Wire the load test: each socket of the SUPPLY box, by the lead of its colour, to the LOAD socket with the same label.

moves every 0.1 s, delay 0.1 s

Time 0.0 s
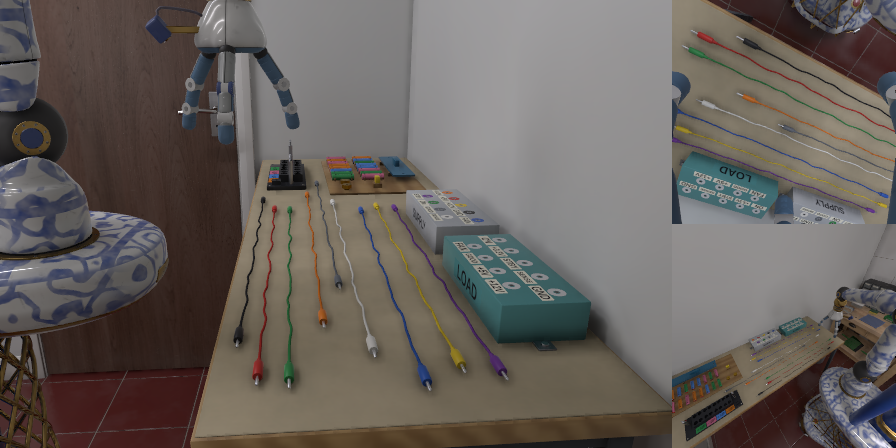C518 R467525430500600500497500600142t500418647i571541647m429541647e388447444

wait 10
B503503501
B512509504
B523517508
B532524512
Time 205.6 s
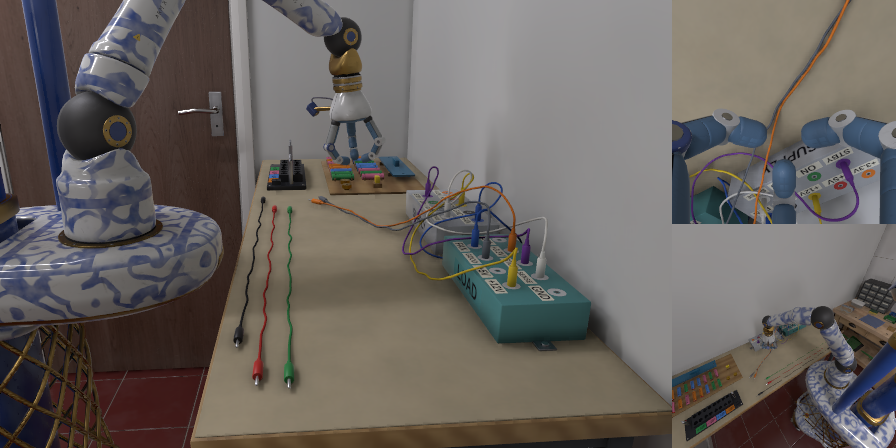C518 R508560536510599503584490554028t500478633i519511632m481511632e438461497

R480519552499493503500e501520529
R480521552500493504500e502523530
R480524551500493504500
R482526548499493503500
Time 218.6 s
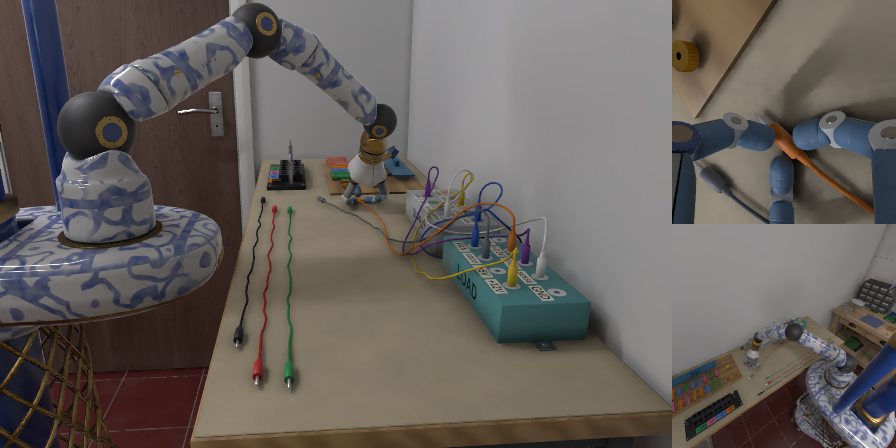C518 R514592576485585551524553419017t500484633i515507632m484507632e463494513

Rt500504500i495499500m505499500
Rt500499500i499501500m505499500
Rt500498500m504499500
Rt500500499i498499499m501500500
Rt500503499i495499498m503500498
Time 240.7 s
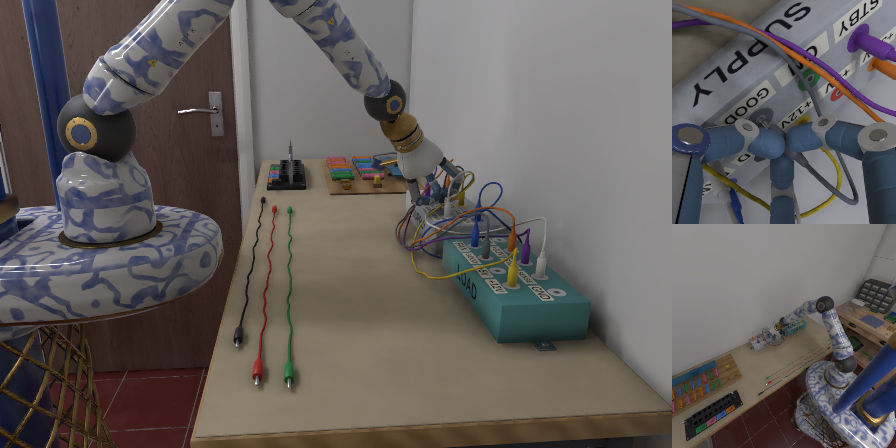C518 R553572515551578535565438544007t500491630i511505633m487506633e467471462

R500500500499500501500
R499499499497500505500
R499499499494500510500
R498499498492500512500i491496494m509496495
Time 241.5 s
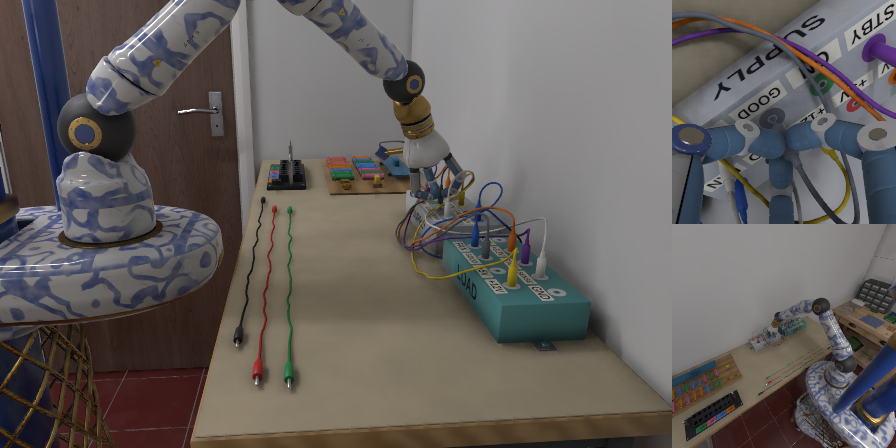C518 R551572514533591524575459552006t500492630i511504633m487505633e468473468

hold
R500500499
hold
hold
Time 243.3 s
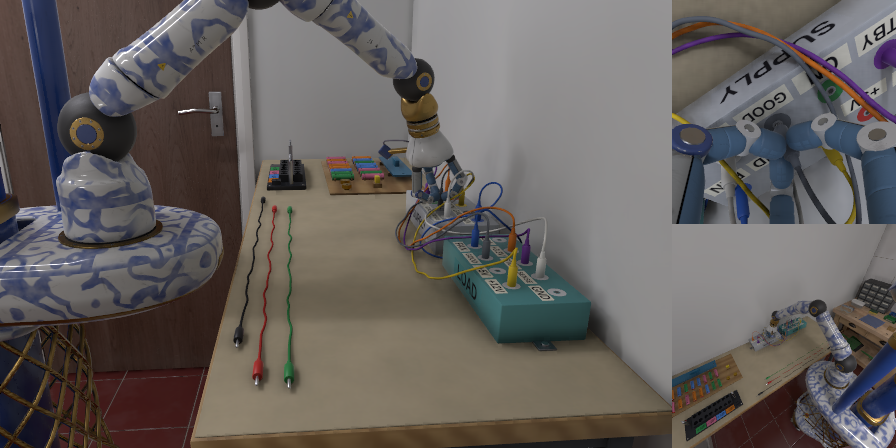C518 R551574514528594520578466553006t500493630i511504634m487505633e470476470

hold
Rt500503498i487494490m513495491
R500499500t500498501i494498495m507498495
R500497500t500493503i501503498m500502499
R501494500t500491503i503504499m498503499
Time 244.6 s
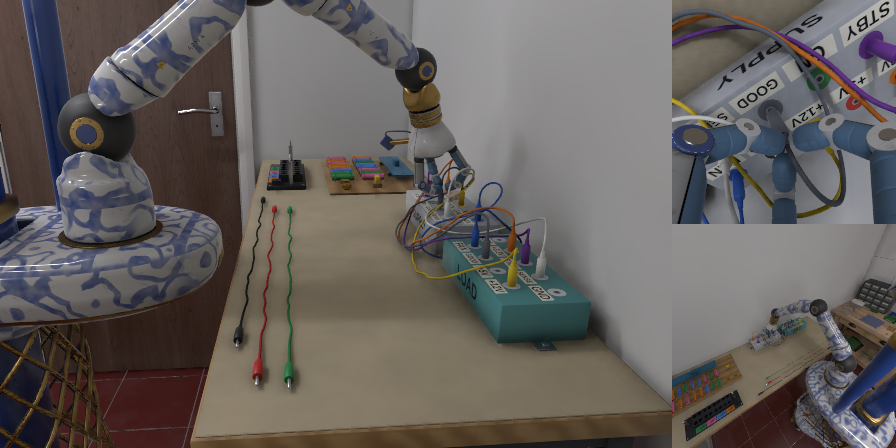C518 R552569514527594520578466553010t500493633i514508633m486508632e469475470

Rt500506499
Rt500502498i497499499m502498499
R501503500t500504496i493496496m506496497
R501507501t500501499i496498500m504498500
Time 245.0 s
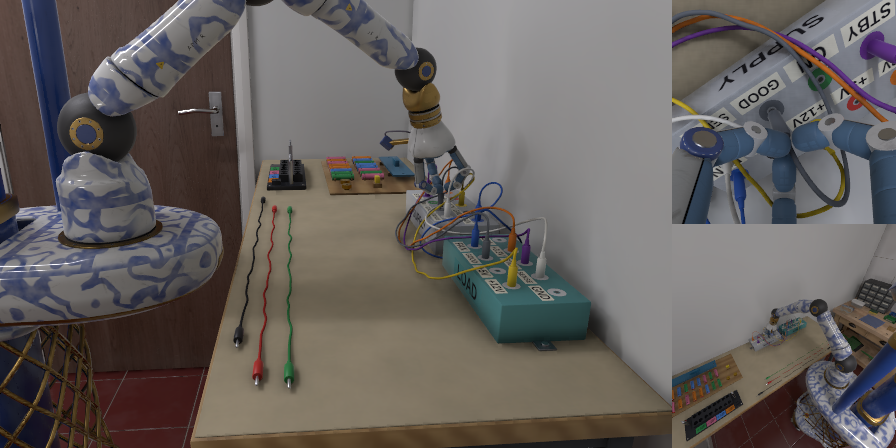C518 R552570514528594520578466553006t500496633i513507632m487507632e469475470

R500509501i497498501m503498501
R500510500t500499501i498498501m503498501
R500513500i497498502m504497501
R501515500m504497500
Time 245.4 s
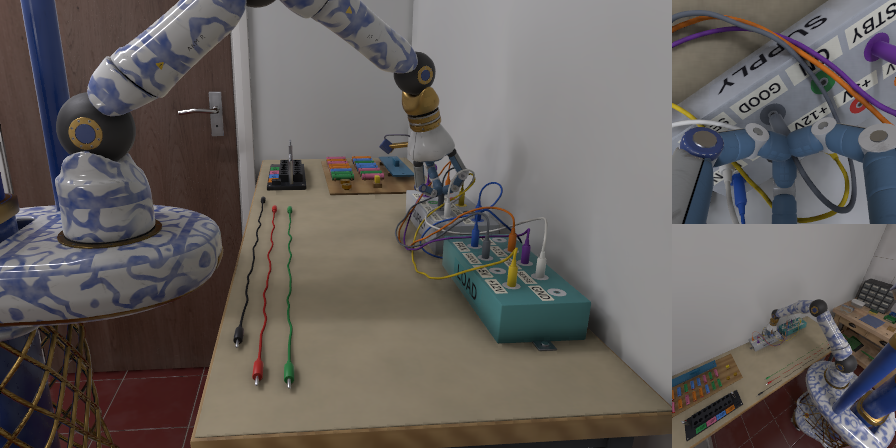C518 R552571514528594520577465553000t500498631i509505631m490506633e470475470

R501518501t500498502m500499500
R501517501t500498502i497499502
R501518501
R502516501t500491503i502501503
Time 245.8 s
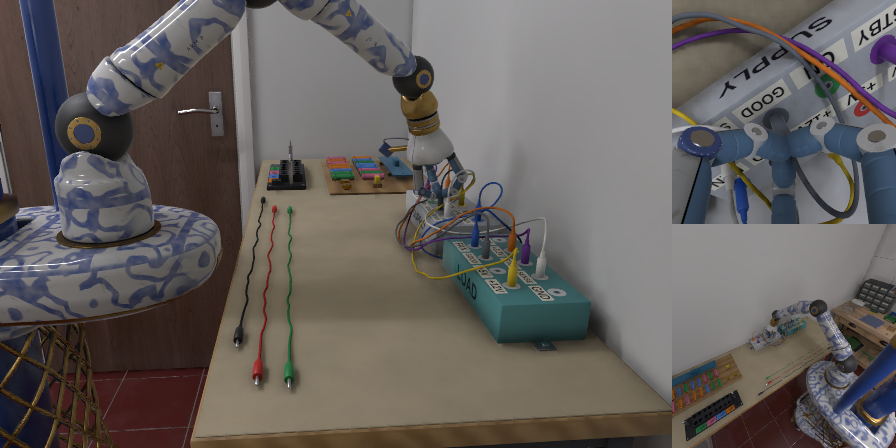C518 R552573514529594520577465553000t500498630i508505630m490506632e470476470

R502512501t500484503i506503503m496502500
R501507501t500482504i507505504m496503501
R501500501t500483505i508507506
R501494501t500491504i508507507m499501501
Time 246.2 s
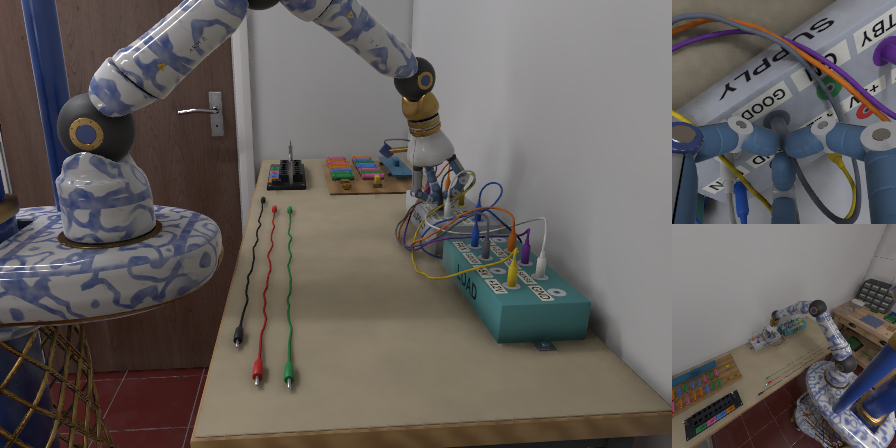C518 R552573514528594520578466553012t500483632i510505628m487508632e470476470

R501492501t500502500
R500493500t500506500i500499500
Rt500505499i497498498
Ri497497498
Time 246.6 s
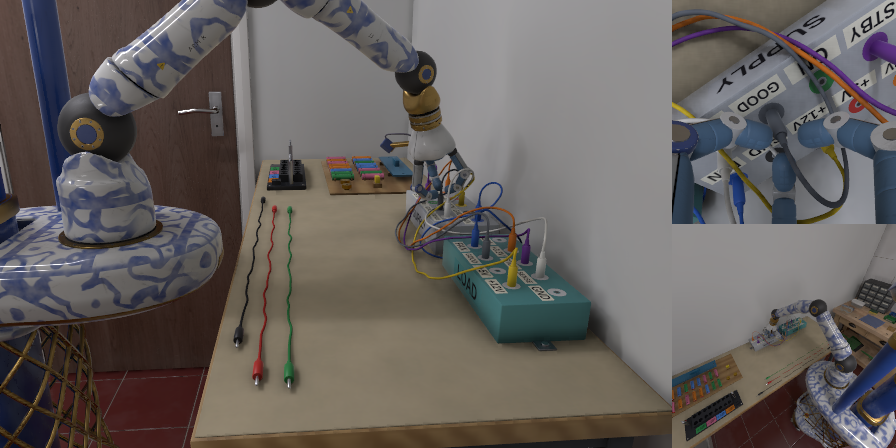C518 R552571514528594520578466553018t500483633i516510634m486508633e470475470

hold
hold
R492490500500503501500t500494500i505503500m495503500
R482479500500508502500
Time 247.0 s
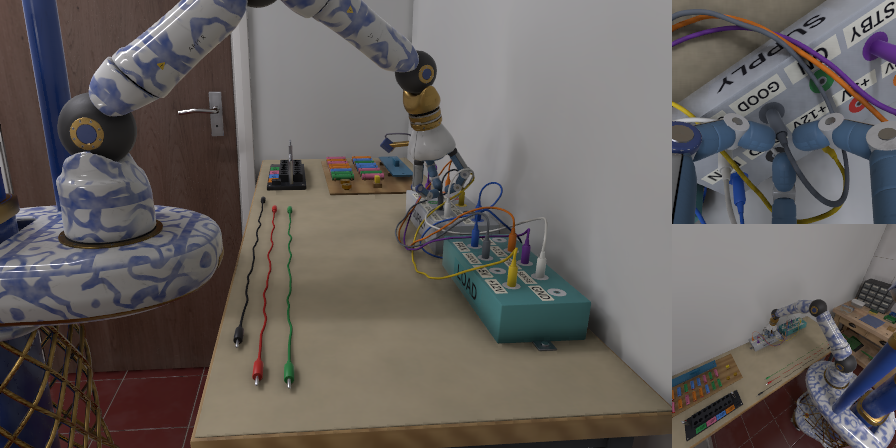C518 R552570514527594520578466553016t500484632i514508633m486508633e470475470

R468470504501514503500
R458467509501520505500
R451471515501524507500
R448478522501526507500
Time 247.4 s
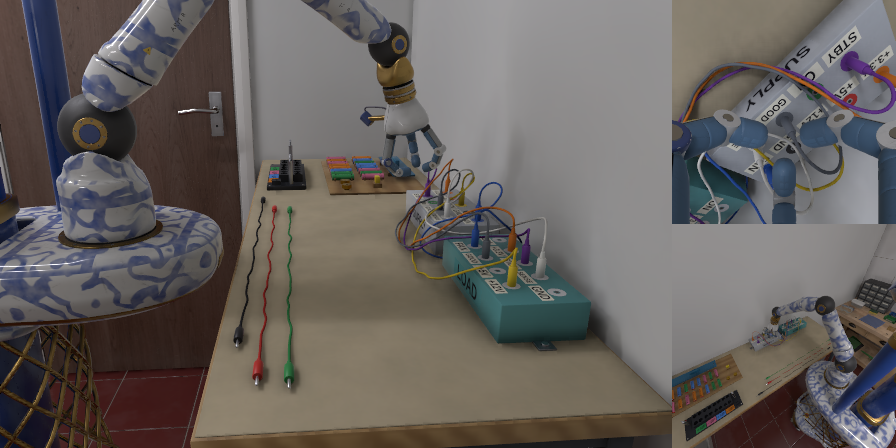C518 R537558516526595514590470532027t500478632i519511633m482511633e458465473

R447486526500528507500
R447492529500528508500
R447499530501528508500
R447506530501528507500
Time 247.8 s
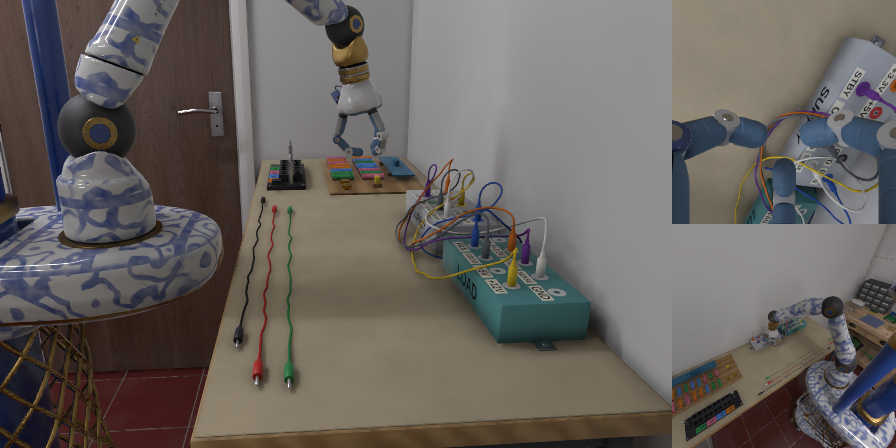C518 R514553527521598506598480493027t500478632i519511633m481511633e443457480

R448512530501527507500
R450517529501526507500
R452522528501525507500
R453527526501524507500
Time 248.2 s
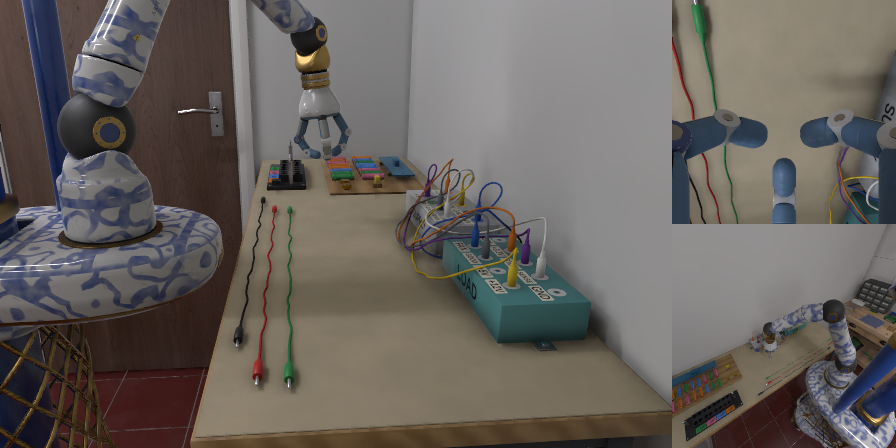C518 R491559539512599501589489455027t500478632i519511633m481511633e436456486

R455532525501524506500
R459535523502523506500
R469535517502519505500
R480534511501515504500
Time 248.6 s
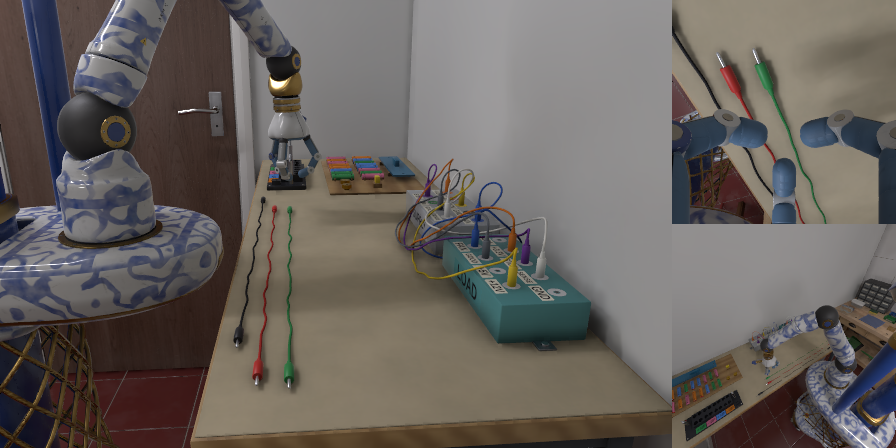C518 R472573549504600499569497427027t500478632i519511633m481511633e434459496

R491529506501510503500
R497522502501506502500
R500511499
R500503499
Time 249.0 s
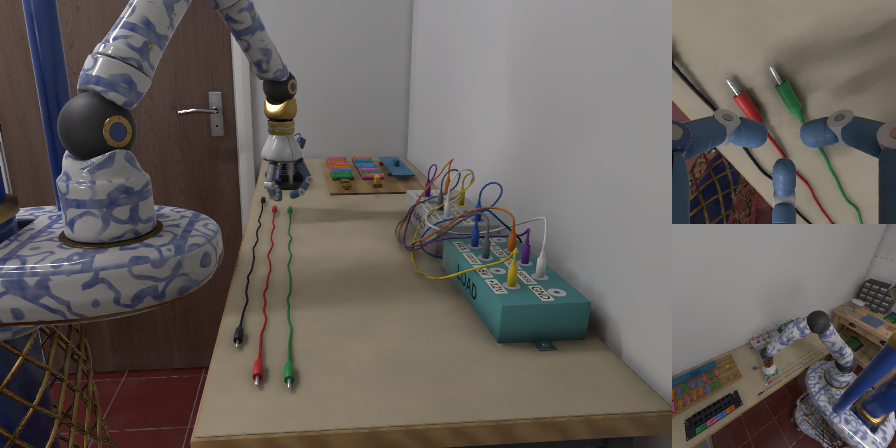C518 R469584551500600500558500419027t500478632i519511633m481511633e437464503

hold
hold
R502502502
R503504504500501500500
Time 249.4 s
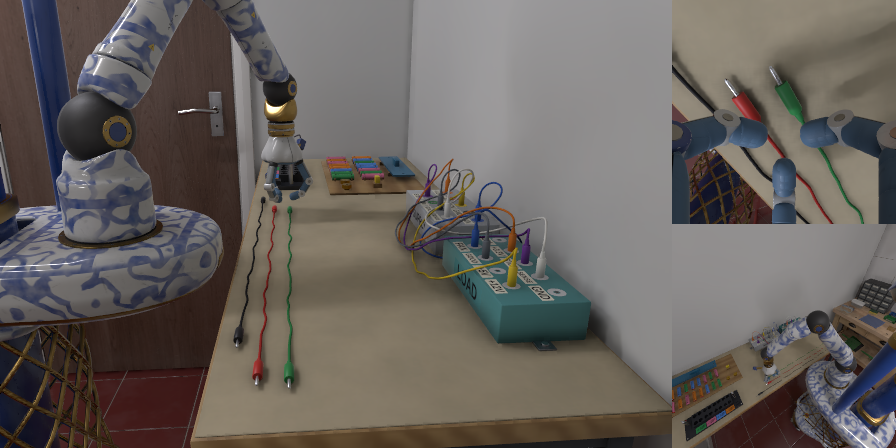C518 R469585551500600500558500419027t500478632i519511633m481511633e437464503

R505507507
R506509509
R505512508500501499500
R504513506
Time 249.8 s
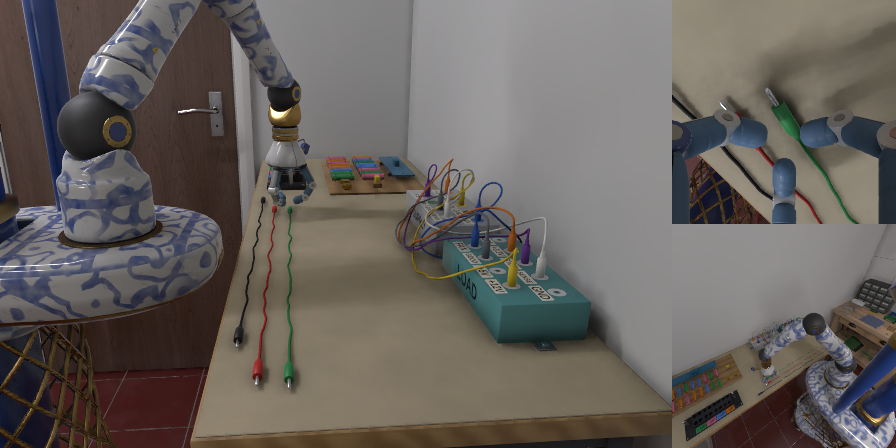C518 R471588555500600500557500418027t500478632i519511633m481511633e439467506

R501512503
R500509501
R500505500
R500503500
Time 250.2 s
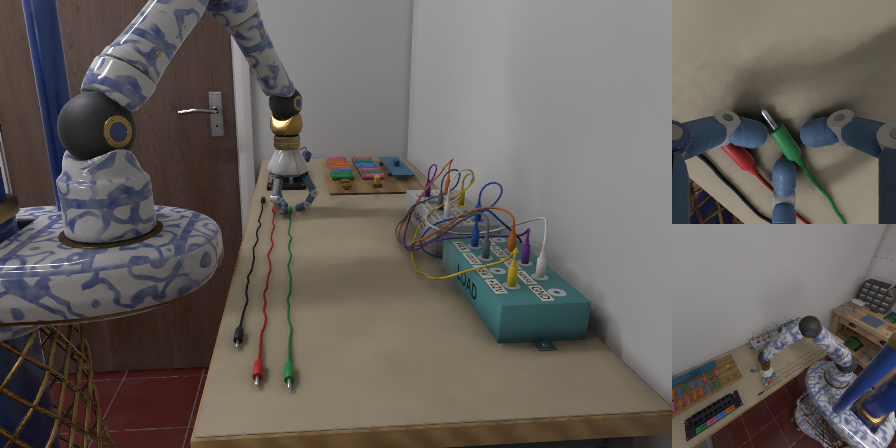C518 R471593556500600500557500418027t500478632i519511633m481511633e441471509

hold
hold
Rt500503500i497499500m503498500
Rt500506500i495497500m505497500
hold
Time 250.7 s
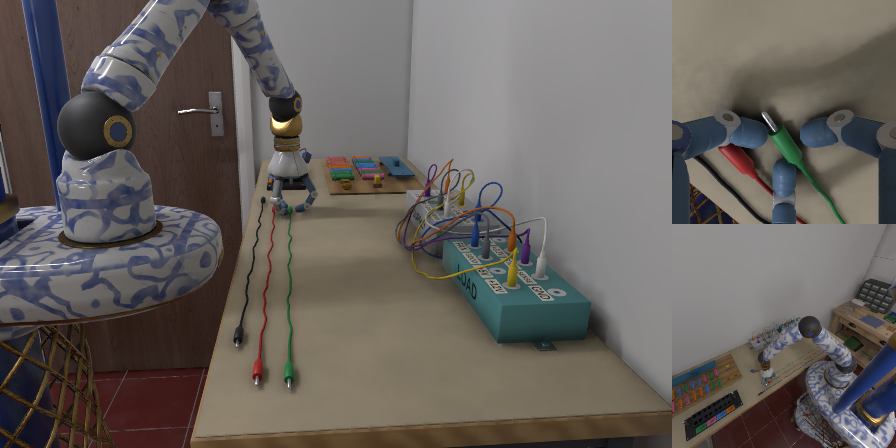C518 R471593556500600500557500418026t500479633i518511633m482511633e441471510

Rt500504500i495497500m505497500
Rt500503500i499500499m505497499
Rt500500499i498499498m502499498
Rt500501498i495497496m504499497
